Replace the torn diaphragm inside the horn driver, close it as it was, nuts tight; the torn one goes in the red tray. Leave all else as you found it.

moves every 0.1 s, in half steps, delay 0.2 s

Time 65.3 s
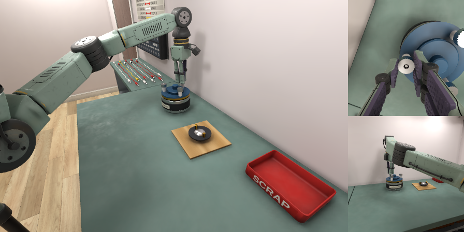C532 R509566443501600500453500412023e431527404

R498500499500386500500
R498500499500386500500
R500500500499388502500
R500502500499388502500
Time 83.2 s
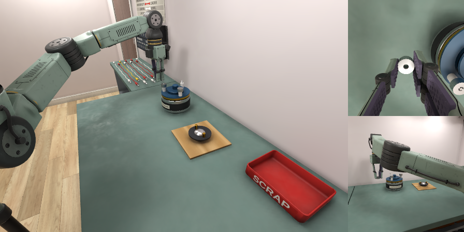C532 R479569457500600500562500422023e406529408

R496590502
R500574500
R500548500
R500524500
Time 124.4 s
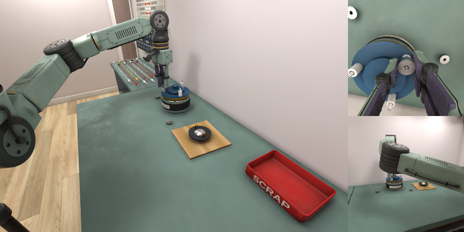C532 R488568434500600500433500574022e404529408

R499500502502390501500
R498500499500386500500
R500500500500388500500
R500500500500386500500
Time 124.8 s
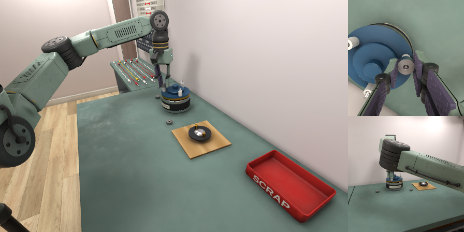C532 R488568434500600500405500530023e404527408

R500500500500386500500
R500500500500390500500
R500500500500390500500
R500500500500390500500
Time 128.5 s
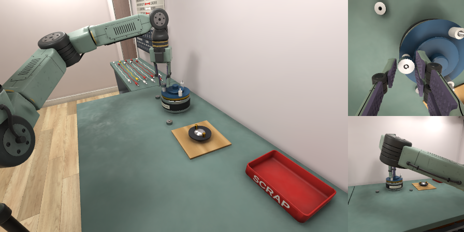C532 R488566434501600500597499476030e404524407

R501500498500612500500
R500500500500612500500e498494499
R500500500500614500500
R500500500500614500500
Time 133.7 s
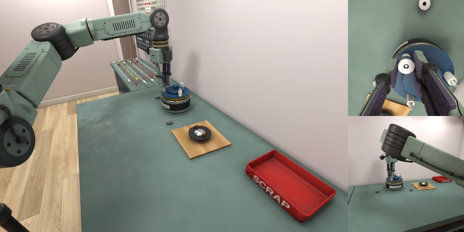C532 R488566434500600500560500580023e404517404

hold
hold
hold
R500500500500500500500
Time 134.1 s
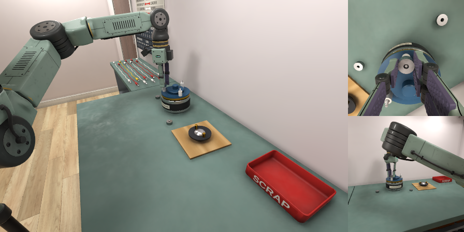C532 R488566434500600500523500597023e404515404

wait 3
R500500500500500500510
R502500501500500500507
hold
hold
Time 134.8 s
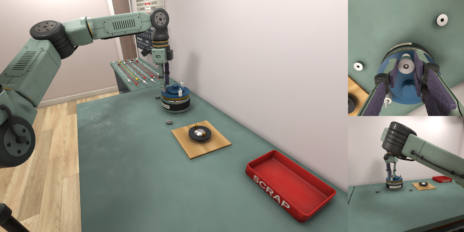C532 R488566434500600500523500597027e404515403

R500500500500518500500
R500500500500562500500
R500500500500598500500
R500500500500610500500
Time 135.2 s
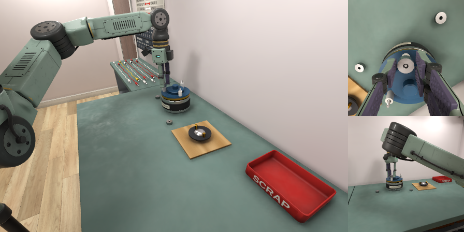C532 R488566434500600500533500594030e404516404

R500500500500614500500
R500500500500614500500
R500500500500614500500
R500500500500614500500
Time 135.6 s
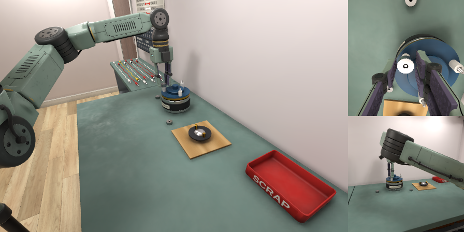C532 R488566434500600500591500541030e404520405

R500500500500614500500
R500500500500612500500
R500502500500612500500
R500500500500612500500
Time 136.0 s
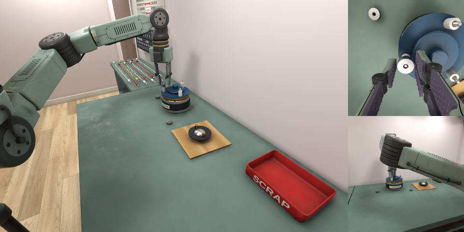C532 R488566434500600500591500459030e404524407

R500500500500614500500
R500500500500616500500e498498499
R500500500500616500500
R500498500500614500500
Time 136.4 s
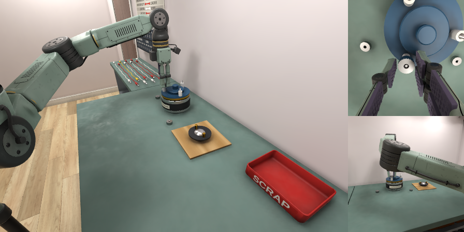C532 R488566434500600500532500405030e405527408

R500502500500612500500e501508503
R500500500500614500500e499490497
R500500500500614500500
R500498500500616500500
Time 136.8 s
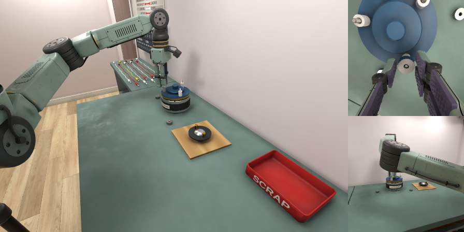C532 R488566434500600500452500412030e405528408

R500502500500616500500e501506503
R500500500500616500500e498488496
R500500500500614500500
R500500500500614500500
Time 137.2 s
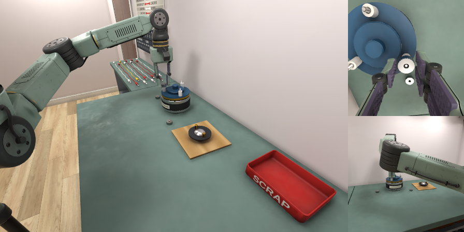C532 R488566434500600500403500478030e405528408

R500502500500614500500
R500500500500612500500
R500500500500598500500
R500500500500554500500
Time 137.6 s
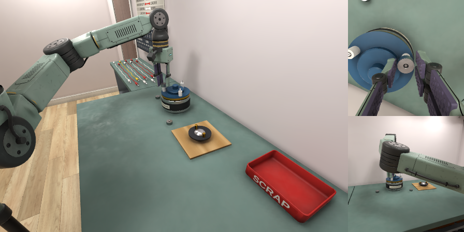C532 R488566434500600500412500548030e405529408

hold
hold
R500500500500500500488
hold
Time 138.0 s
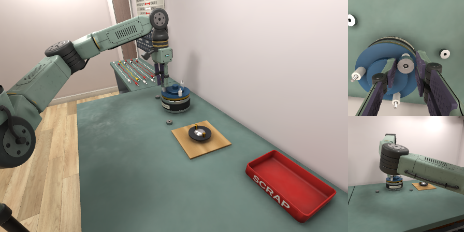C532 R488566434500600500442500582030e405530409

hold
hold
hold
hold
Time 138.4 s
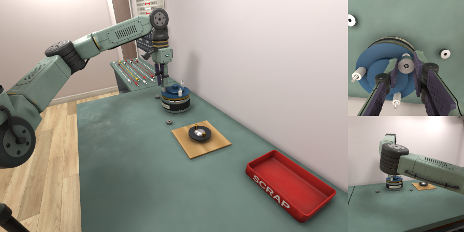C532 R488566434500600500442500582023e405530409

R500500500500482500500
R500500500500440500500
R500500500500404500500
R500500500500388500500
R500500500500386500500
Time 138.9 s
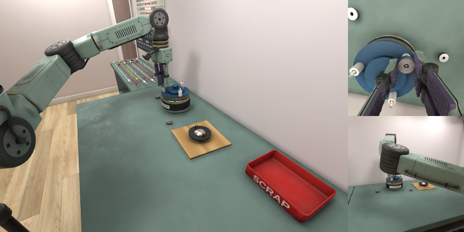C532 R488566434500600500428500569023e405530409

R500500500500386500500
R500500500500386500500
R500500500500386500500
R500500500500386500500
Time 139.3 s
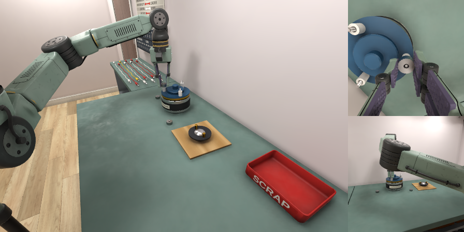C532 R488566434500600500400500494023e404526408

R500500500500386500500e498474492
R500500500498384499500
R500500500500386500500
R500500500500388500500
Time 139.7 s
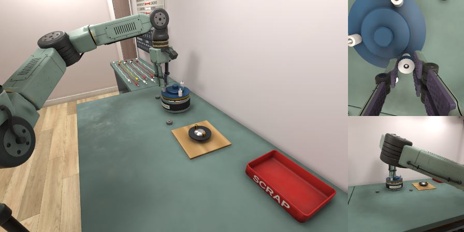C532 R488566434500600500429500429023e404522406

R500500500500386500500
R500500500500386500500e499496497
R500500500500386500500
R500500500500386500500
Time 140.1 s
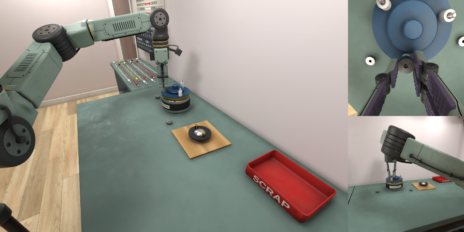C532 R488566434500600500516500401023e404517404

R500500500500384500500e499502502
R500500500500384500500
R500500500500386500500e500500500
R502500501500384500500e501508503
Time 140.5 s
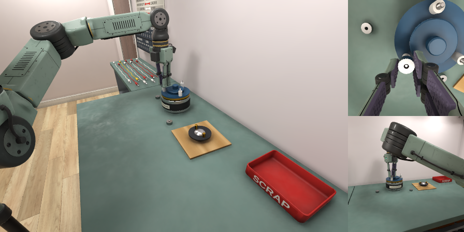C532 R488566434500600500584500445023e404516404

R502500501500386500500
R502500501500388500500e500500500
R502500501500384500500e499504502
R502500501500386500500
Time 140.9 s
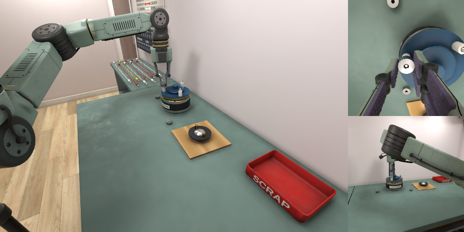C532 R488566434500600499597500525023e404517404

R502500501500388500500
R502502501502402501500
R502502501502444501500
hold
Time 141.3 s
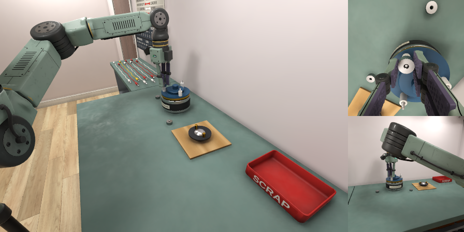C532 R488566434500600499546500589023e404515403

hold
R500500500500500500500
hold
hold
hold
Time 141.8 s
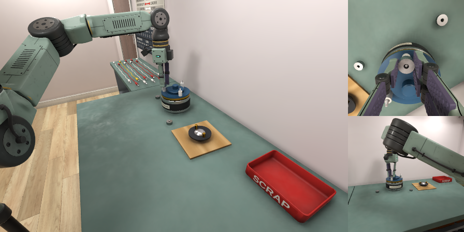C532 R488566434500600500523500597023e404513403

R500500500500500500510
R500500500500500500507
Re497512505
R502500501500502500500
R501500503
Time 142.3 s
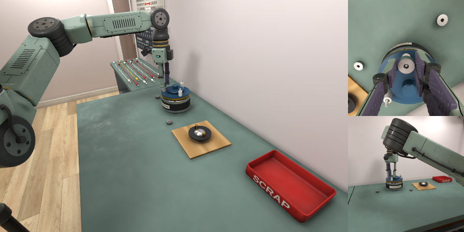C532 R488566434500600500523500597030e404513403

R500500500500530500500e499520509
R500500500500574500500
R499502502500604500500
R500500500500610500500
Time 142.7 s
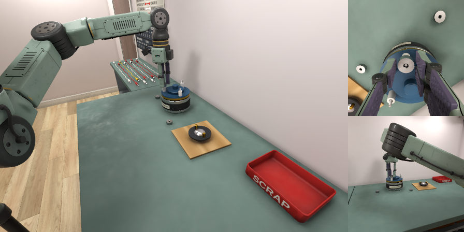C532 R488566434500600500538500592030e404516404

R501500498500614500500
R500500500500616500500
R500500500500614500500e499512504
R500500500500612500500
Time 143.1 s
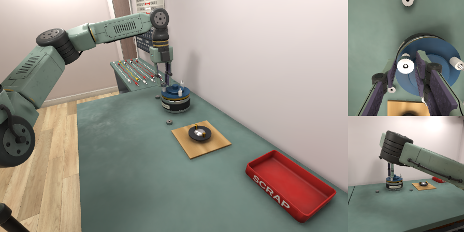C532 R488566434500600500594500535030e404521406

R500500500500614500500
R500500500500614500500
R500500500500614500500
R501500498500614500500
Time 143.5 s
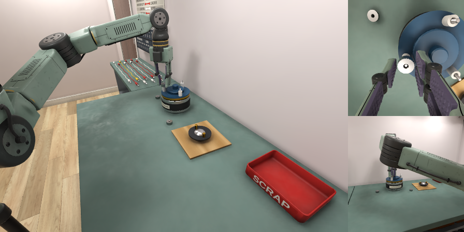C532 R488566434500600500589500455030e404524407

R500502500500612500500
R500500500500616500500e502506501
R500500500500614500500
R500500500500614500500e498488496
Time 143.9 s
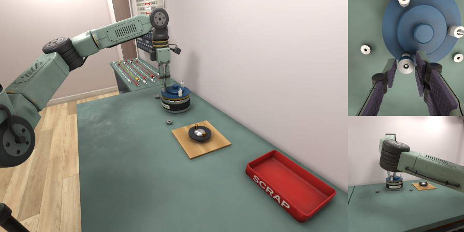C532 R488566434500600500526500403030e405528408

R500500500500612500500
R500498500500614500500
R500500500500612500500
R500500500500612500500e499488497
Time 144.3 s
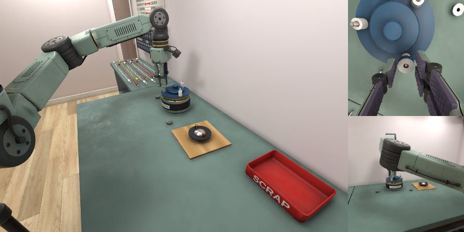C532 R488566434500600500445500416030e404527408

R500502500500614500500
R500500500500616500500
R500502500500614500500
R500500500500614500500e498488496
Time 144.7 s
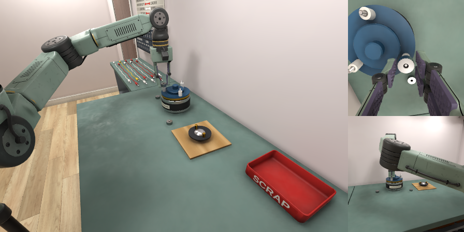C532 R488566434500600500401500484030e404527408

R500500500500612500500
R500498500500614500500
R500500500500584500500
R500500500500540500500
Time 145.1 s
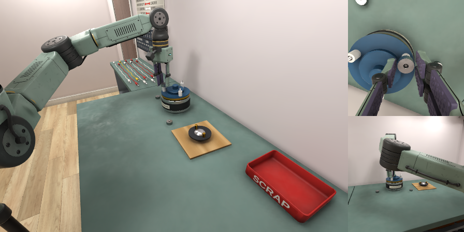C532 R488566434500600500422500562030e404527408

hold
R500500500500500500488
hold
hold
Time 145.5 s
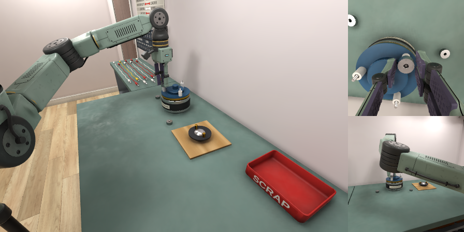C532 R488566434500600500442500582030e405528408

hold
hold
R499500502500470500500
R499500502500426500500e496482495
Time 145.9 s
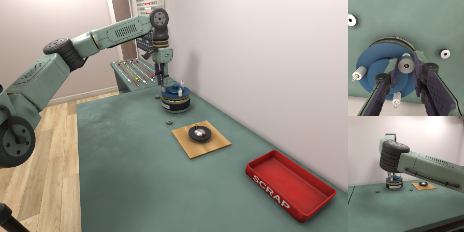C532 R488566434500600500442500582023e405528408

R499500502500396500500
R500500500500386500500
R500500500500384500500
R500500500500388500500
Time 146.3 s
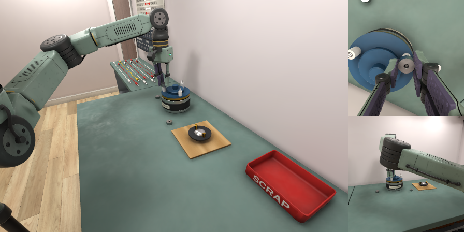C532 R488566434500600500408500539023e404526407

R500500500500384500500
R500500500500388500500
R500500500500384500500
R500500500500386500500
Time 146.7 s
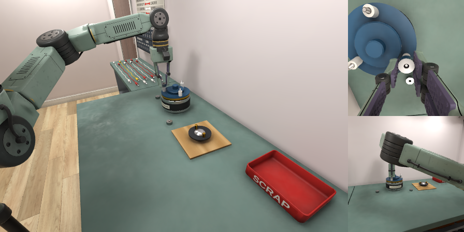C532 R488566434500600500410500457023e404522406

R500500500500388500500
R500500500498388499500e499494497
R500500500500388500500
R500500500500384500500e501496498
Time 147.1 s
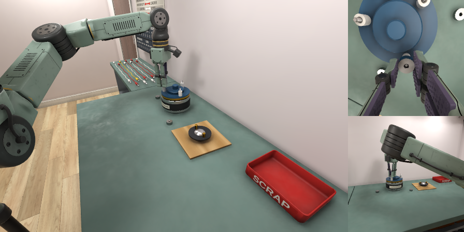C532 R488566434500600500470500405023e404517404

R500500500500386500500e499508504
R500502500500388500500
R501502498500386500500e501490496
R500502500500386500500e500502500
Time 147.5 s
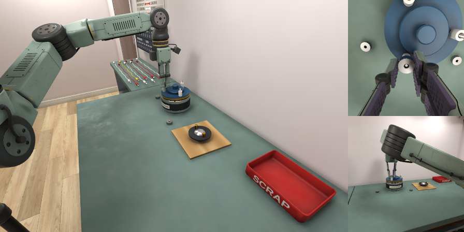C532 R488566434500600500551500414023e404517404

R502502501500388500500
R502502501500386500500e502502501
R502502501500386500500e499504502
R502502501500384500500
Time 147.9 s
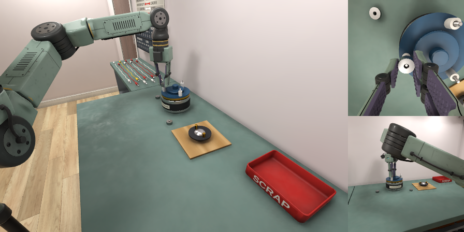C532 R488566434500600500598500479023e404516404

R502502501500386500500e499506502
R502502501502388501500e498510503
R502502501500384500500
R502502501500388500500
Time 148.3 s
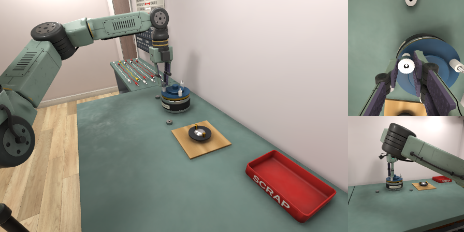C532 R488566434500600499587500550023e404516404

R502502501500414500500
R502502501502460501500
hold
hold
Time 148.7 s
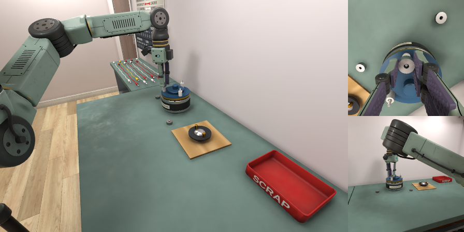C532 R488566434500600500525500597023e404514403

R501502503500500500510
R501500503500500500507
hold
hold
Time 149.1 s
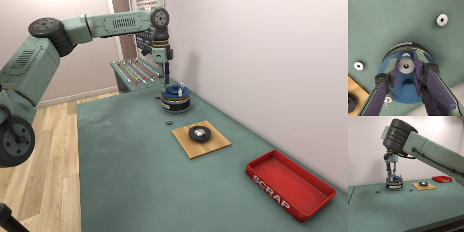C532 R488566434500600500523500597026e404514403

R498498499501512498500
R500500500500550500500
R500500500500588500500
R501502498500608500500
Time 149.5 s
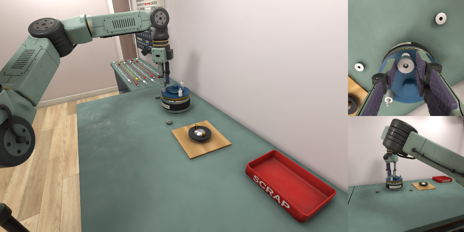C532 R488565434500600500530500595030e404514403

R500500500500610500500
R500500500500610500500
R500500500500612500500
R500500500500610500500
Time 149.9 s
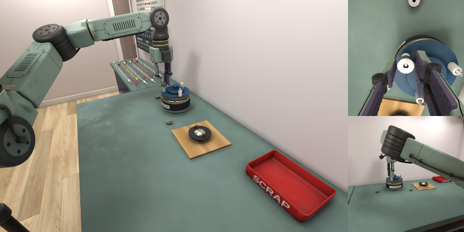C532 R488565434500600500588500547030e404518405

R500500500500608500500
R500500500500608500500
R500502500500610500500
R500500500500610500500
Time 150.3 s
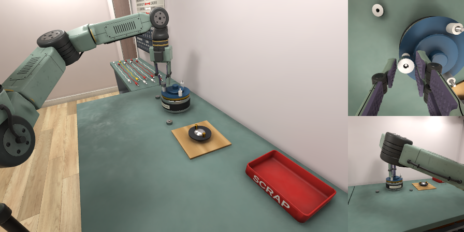C532 R488566434500600500595500470030e404522406

R500500500500610500500
R500500500500612500500
R500500500500612500500
R502500501500610500500e501496498
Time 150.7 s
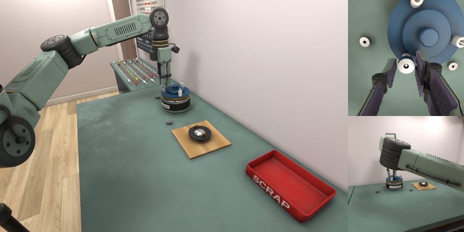C532 R488565434500600500543500410030e404526408

R500500500500610500500
R500500500500608500500
R500502500500612500500e497504501
R500500500500612500500e498488496
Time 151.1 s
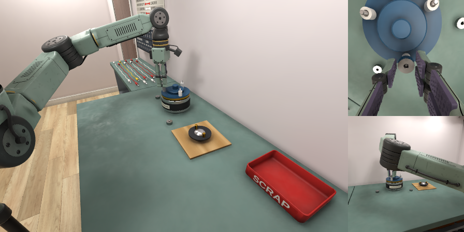C532 R488565434500600500475500403030e405526408

R500498500500610500500
R500498500500610500500
R500502500500608500500
R500500500500608500500e497492498
